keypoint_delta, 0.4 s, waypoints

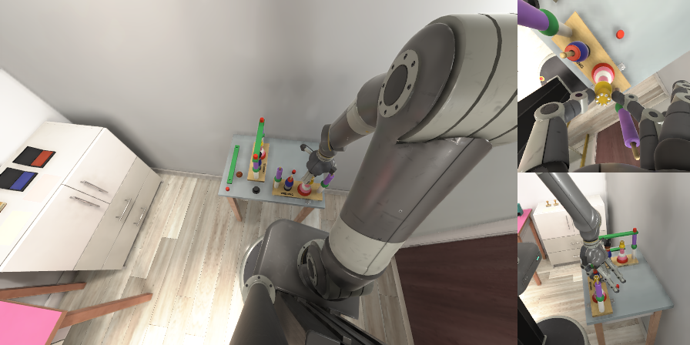R 244 707 362, 0 100 0, 76 0 65, 28, tips 0 -27 176, 30 117 163, 0 24 177, -30 118 163. Camera 871, 0 88 48, 100 0 0

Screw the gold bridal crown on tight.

R500500499518500482482500518t500499500i500505495m500502500r500505496
